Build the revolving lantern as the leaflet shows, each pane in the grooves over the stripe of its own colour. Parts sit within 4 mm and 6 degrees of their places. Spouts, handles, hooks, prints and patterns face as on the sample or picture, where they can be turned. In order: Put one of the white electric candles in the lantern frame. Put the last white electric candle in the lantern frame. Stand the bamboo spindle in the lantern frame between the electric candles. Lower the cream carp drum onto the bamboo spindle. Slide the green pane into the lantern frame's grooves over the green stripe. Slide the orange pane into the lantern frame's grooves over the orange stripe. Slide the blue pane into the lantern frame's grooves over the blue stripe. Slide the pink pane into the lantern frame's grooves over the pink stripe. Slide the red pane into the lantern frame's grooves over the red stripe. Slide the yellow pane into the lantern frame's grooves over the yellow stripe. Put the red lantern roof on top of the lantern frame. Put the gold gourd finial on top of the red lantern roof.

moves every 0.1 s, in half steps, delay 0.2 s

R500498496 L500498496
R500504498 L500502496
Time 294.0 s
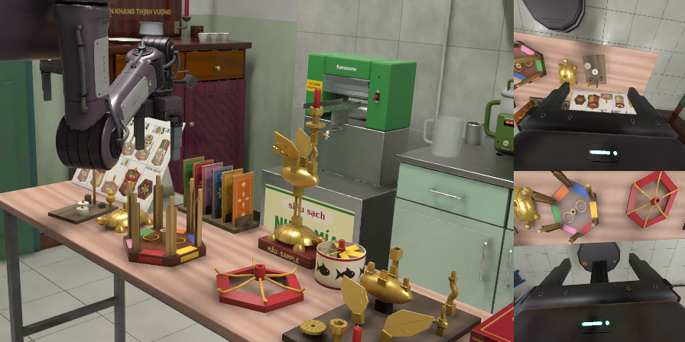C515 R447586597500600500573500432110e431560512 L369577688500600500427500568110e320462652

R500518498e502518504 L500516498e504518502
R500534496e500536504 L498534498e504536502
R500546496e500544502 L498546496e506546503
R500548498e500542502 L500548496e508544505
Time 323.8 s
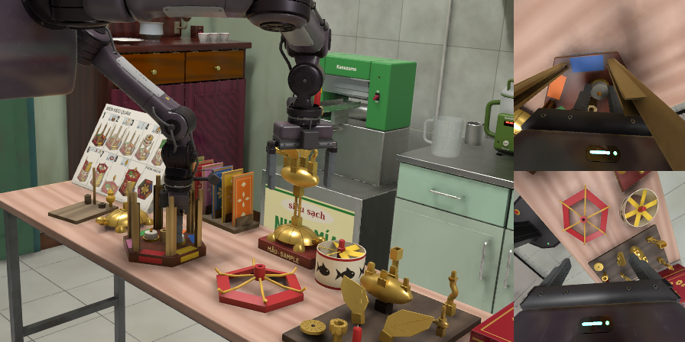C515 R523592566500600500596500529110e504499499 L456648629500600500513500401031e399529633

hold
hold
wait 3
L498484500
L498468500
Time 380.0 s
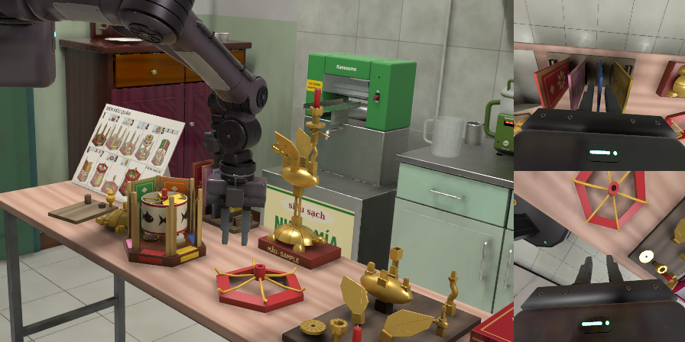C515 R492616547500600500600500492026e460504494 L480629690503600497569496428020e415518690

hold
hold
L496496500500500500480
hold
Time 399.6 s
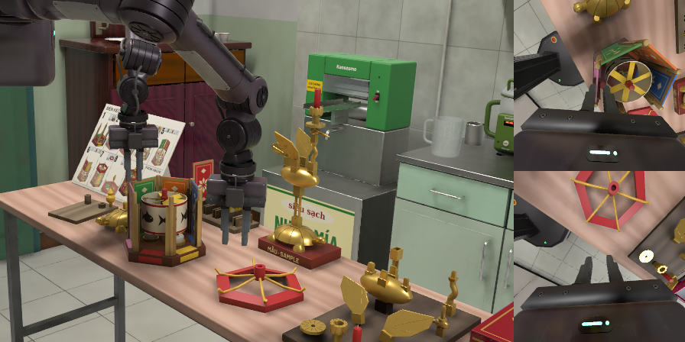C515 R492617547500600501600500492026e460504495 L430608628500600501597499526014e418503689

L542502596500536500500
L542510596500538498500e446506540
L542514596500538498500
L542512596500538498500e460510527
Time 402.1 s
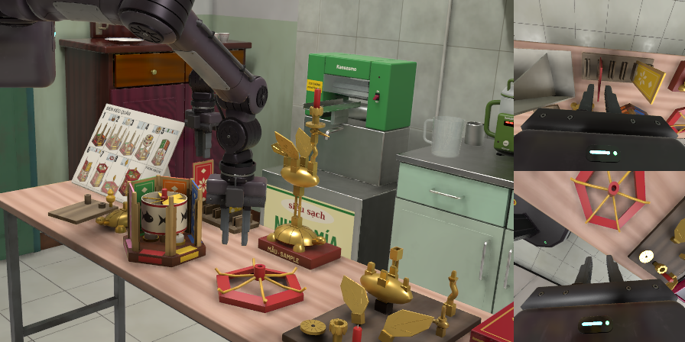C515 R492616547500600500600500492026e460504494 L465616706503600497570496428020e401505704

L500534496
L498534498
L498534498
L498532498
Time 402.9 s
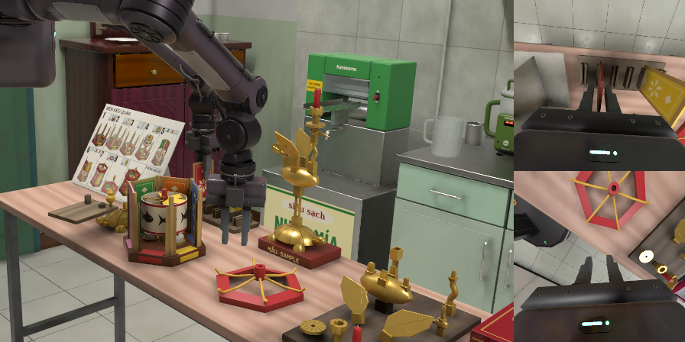C515 R492616547500600500600500492026e460504494 L466631705503600497570496428020e405514700

hold
L496496498500502500480
hold
L498498500
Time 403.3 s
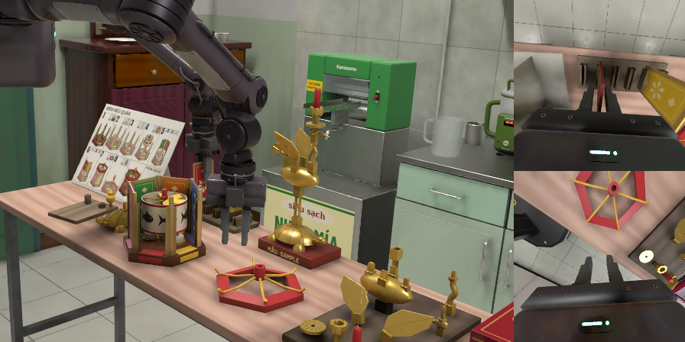C515 R492616547500600500600500492026e460504494 L466632705503600497570496428020e405514700

hold
hold
hold
hold
hold
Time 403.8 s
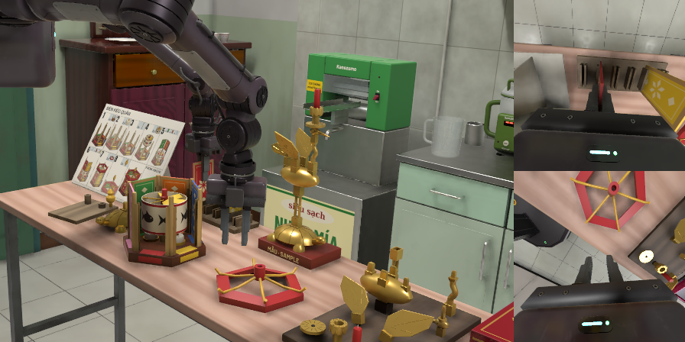C515 R492616547500600500600500492026e460504494 L466631705503600497569496428004e405514700

hold
hold
L496500498
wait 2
L496482498
L496462498
L498434500
L498412500
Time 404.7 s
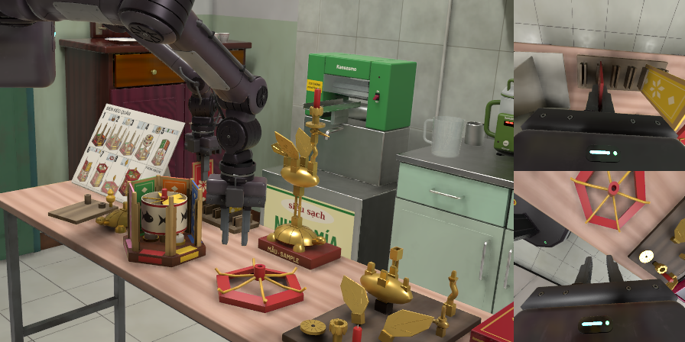C515 R492617547500600500600500492026e460504494 L466630705502600497569496428004e405513701

L498398498
L497394494e483444513
L494398479500504500500
L488410459500510500500
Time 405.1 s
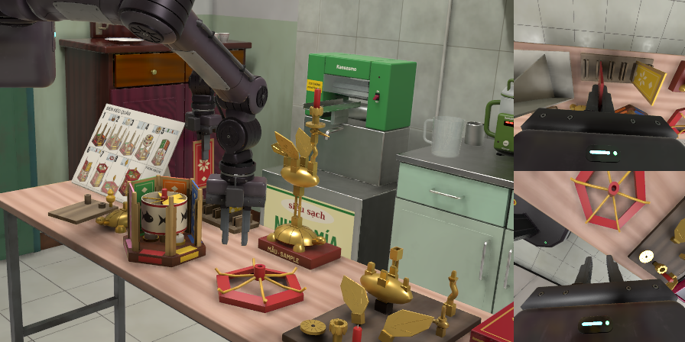C515 R492616547500600500600500492026e460504494 L466613705503600497569496428004e399504705

L480436430502516502500
L476462410502522502500
L475478399500526502500
L475484397500526502500
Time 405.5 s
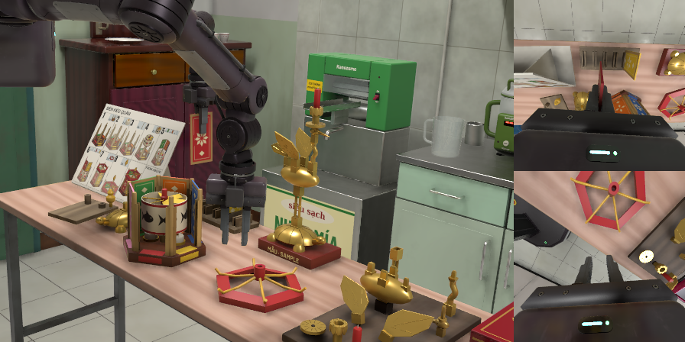C515 R492616547500600500600500492026e460504494 L463594696503600498564496423004e394494707

L473488395500526502500e527490484
L473488395500526500500e532486481
L471488397502524500500
L473486397502524500500
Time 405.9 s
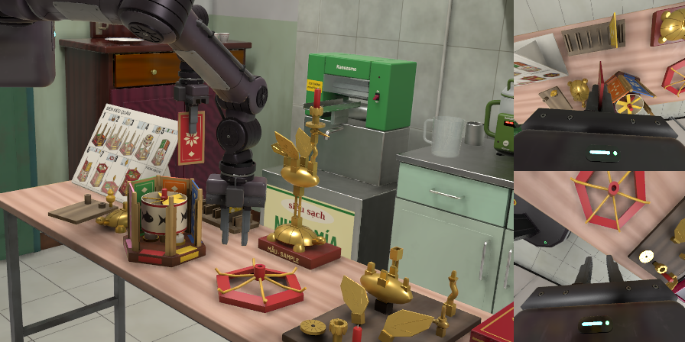C515 R492617547500600500600500492026e460504495 L458590674501600498547498412004e396492706

L473486397500526502500
L473486397500526502500
L473488397500524500500
L473488397500524500500e557488445
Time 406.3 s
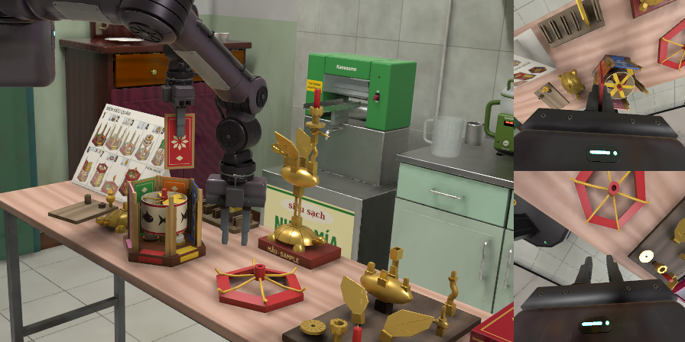C515 R492616547500600500600500492026e460504495 L453587651501600499530499405004e404490700

L473486397500526500500
L473488399500526500500
L474500405500524500500
L477514420500520500500
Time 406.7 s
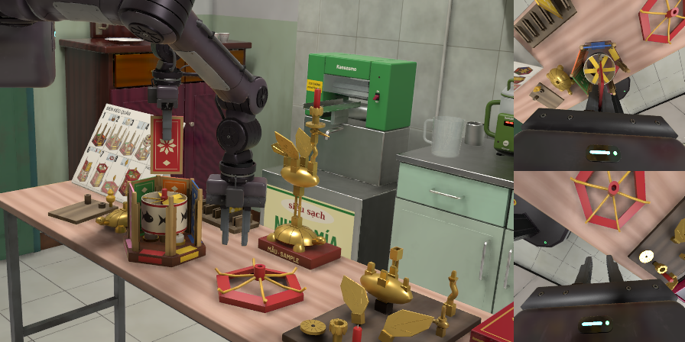C515 R492617547500600500600500492026e460504494 L448585629500600500511500401004e416487689

L484526452500512500500
L493532483
L496522500
hold
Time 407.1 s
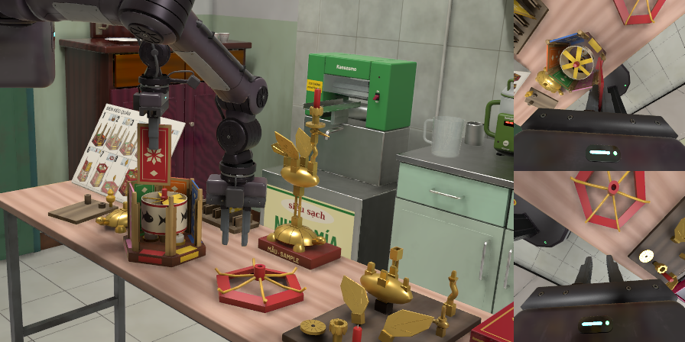C515 R492617546500600501600500492026e460504495 L443588611500600501496501400004e427491676

hold
hold
L496502500
L496506502500502498500
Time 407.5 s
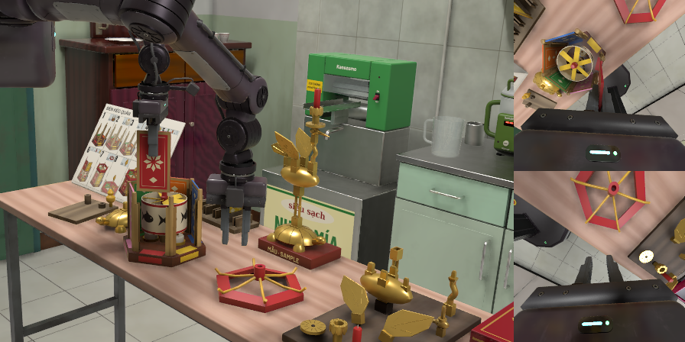C515 R492616547500600500600500492026e460504494 L443590611500600500496500400004e427491676

L494512503500506498500
L494518503500510500500
L496522504500520500500
L498524502500528500500
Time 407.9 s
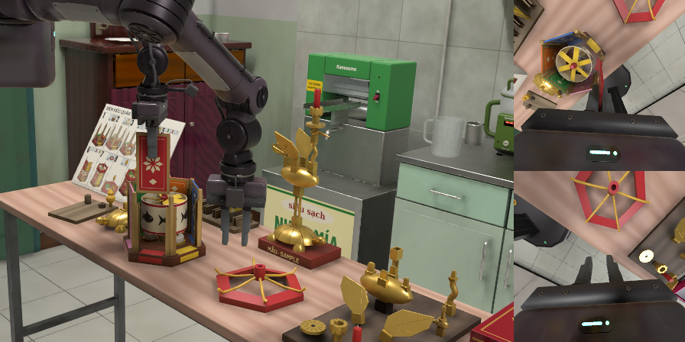C515 R492617547500600501600500492026e460504494 L443592611501600500494500400004e427492676

L498526500498520500500
L498526502
L498516502
hold
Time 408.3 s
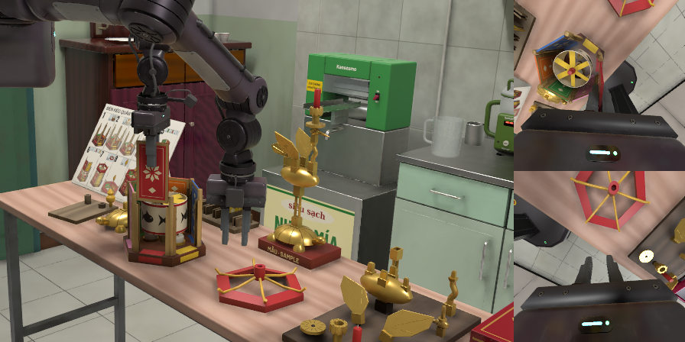C515 R492617547500600501600500492026e460504495 L443598611500600500479500402004e428495675

hold
hold
hold
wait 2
L498498504
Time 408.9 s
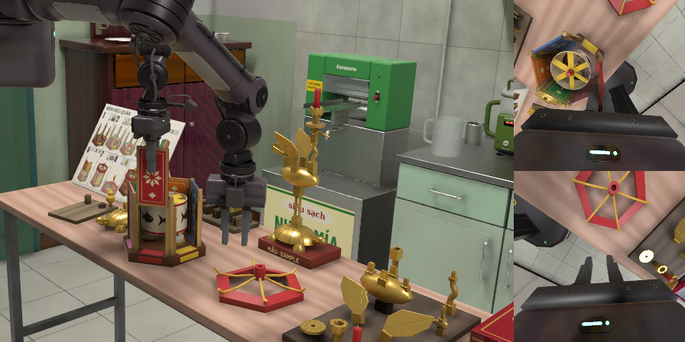C515 R492617547500600501600500492026e460504494 L443600611500600500478500402004e428496675

hold
hold
hold
L496514500
L496534502e507516487
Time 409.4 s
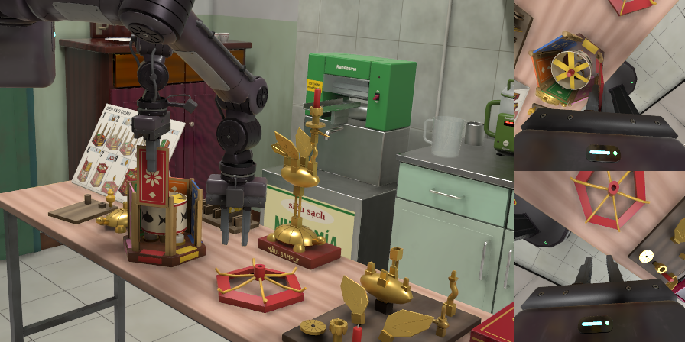C515 R492617547500600501600500492026e460504494 L443600612500600500478500402004e428496676

L498556502
L498572502
L498580502500502498500
L498578502
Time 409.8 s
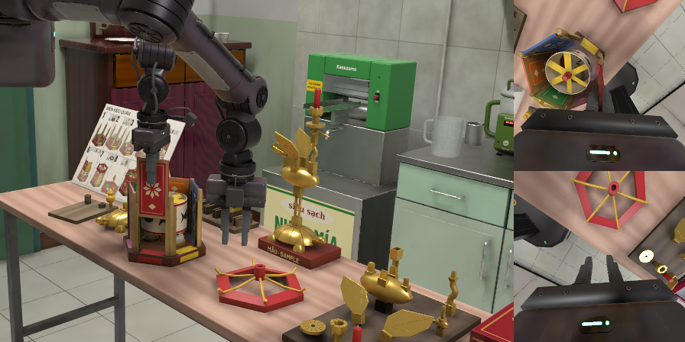C515 R492617547500600501600500492026e460504495 L443609612500600500478500402004e429499674

L496564502
L496546502
L498530500
L498520500
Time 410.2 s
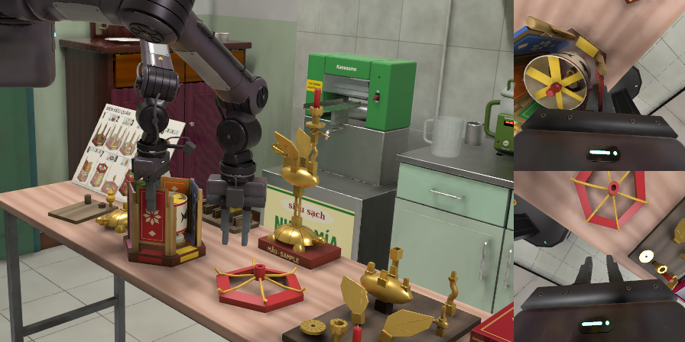C515 R492617547500600501600500492026e460504495 L443626612501600500477500403004e430512670

L498510502
hold
hold
hold
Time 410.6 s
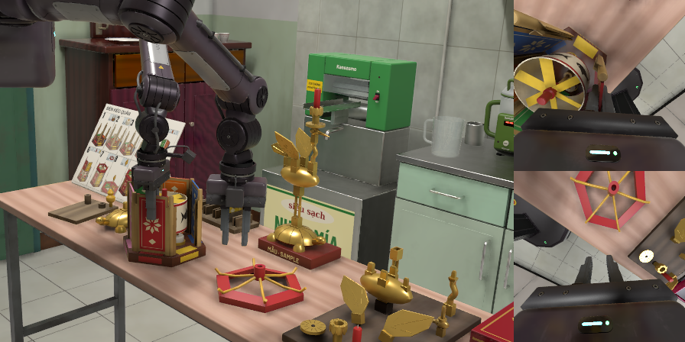C515 R492617547500600501600500492026e460504495 L443629612501600500477500403004e430514669

L498500502500500500510
hold
hold
hold
hold
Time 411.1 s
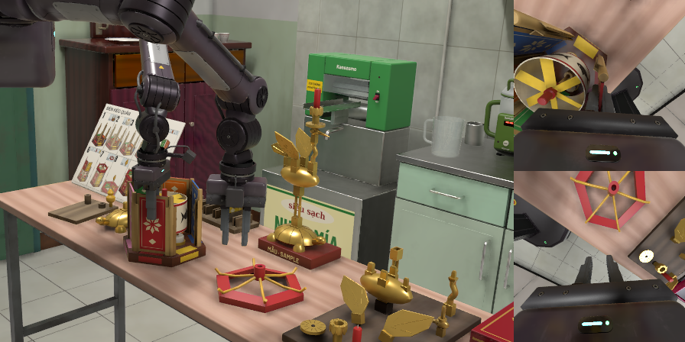C515 R492617547500600501600500492026e460504495 L443629612501600500478500403013e430514669

hold
hold
hold
L498482500
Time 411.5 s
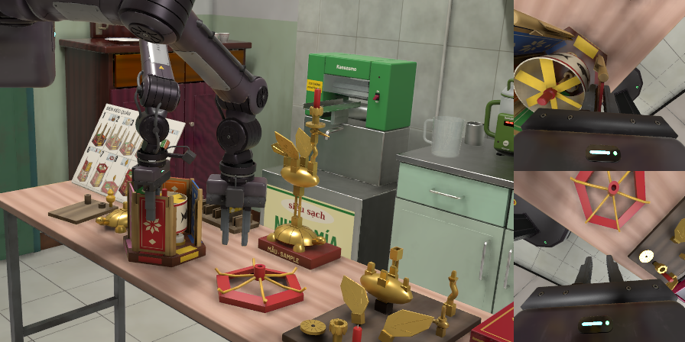C515 R492617547500600501600500492026e460504495 L443629612501600500478500403014e430514669

L498464500
L498438502
L498418504500498500500e497448514
Re502500504 L505410514500494500500e494440522
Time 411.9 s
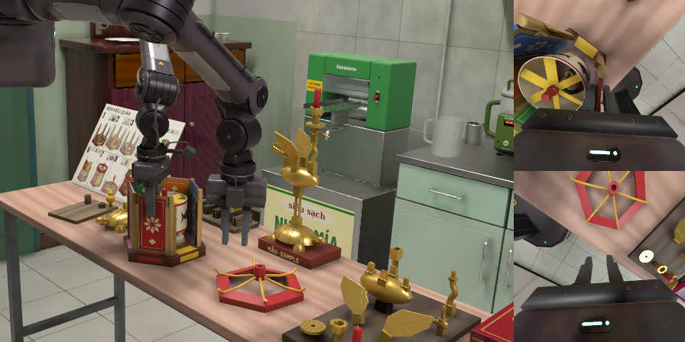C515 R492617547500600501600500492026e460504495 L443625612501600500477500403014e430511670

L514416529500488500506e483446533
L530442553500480502500e474460546
L544470574498470502500
L551498587498466500500
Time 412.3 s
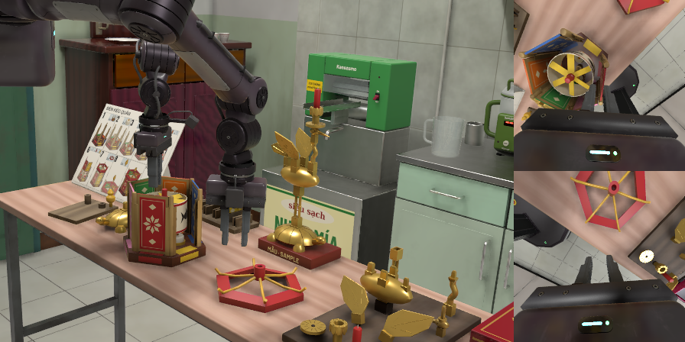C515 R492617546500600500600500492026e460504494 L444607615501600500482500402014e428499676

L551512589500466500500
L551512587500466500500
L551512585498464500500
L551512587498464500500
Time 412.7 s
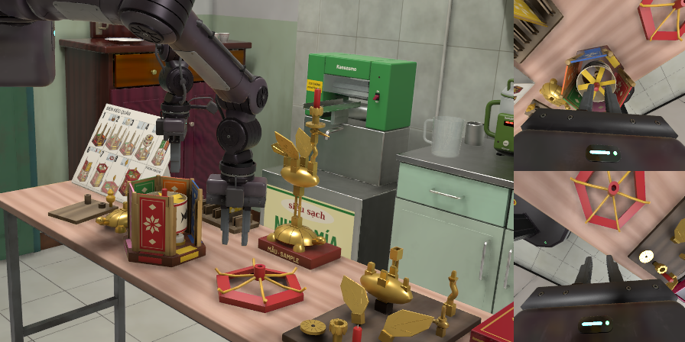C515 R492617547500600500600500492026e460504495 L455604632501600499506499400020e421497686

L551512587498466500500
L551512587500466498500
L551514587500466498500
L551512587498466498500
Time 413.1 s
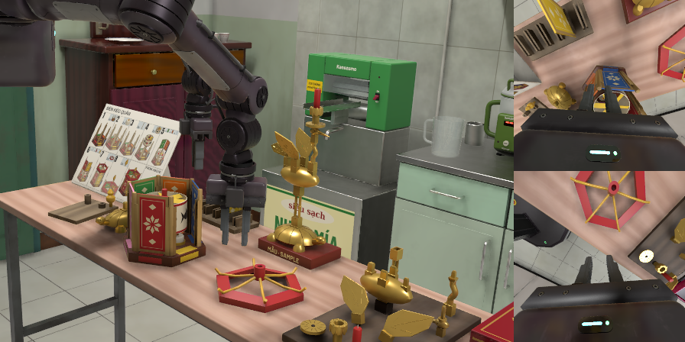C515 R492616547500600500600500492026e460504494 L468608654501600498536498407020e415500693

L551512585498466498500
L547512580500466500500
L542508572500470500500
L532506553500478498500
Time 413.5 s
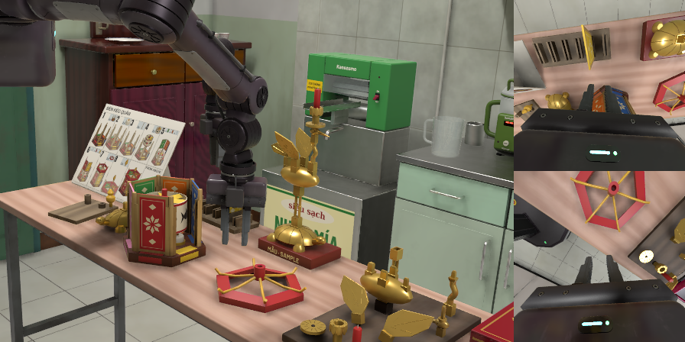C515 R492616547500600500600500492026e460504494 L480611673502600497559497419020e416505692

L519504534500486498500
L507500515
hold
L498498500
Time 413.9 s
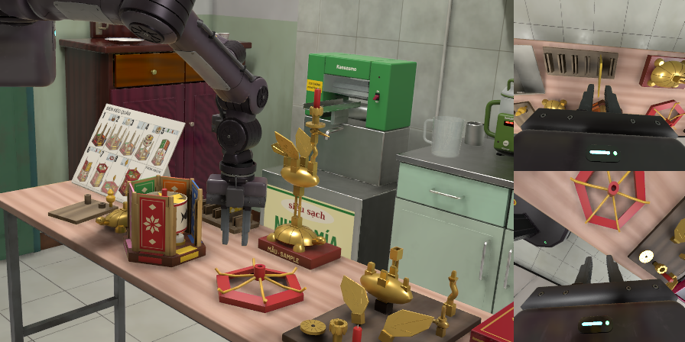C515 R492617547500600500600500492026e460504494 L486613683502600497570496428020e418507689

hold
hold
L496498500500498500500
hold
